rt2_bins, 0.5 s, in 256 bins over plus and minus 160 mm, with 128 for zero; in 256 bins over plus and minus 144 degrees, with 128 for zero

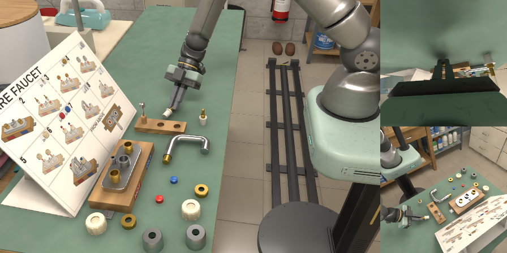R 540 -33 22, 25 61 -75, -93 37 0, 6. Camera 334 832 644, 14 -77 -62, -99 -17 -1

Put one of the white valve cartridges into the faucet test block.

0 136 160 183 111 117 141 255
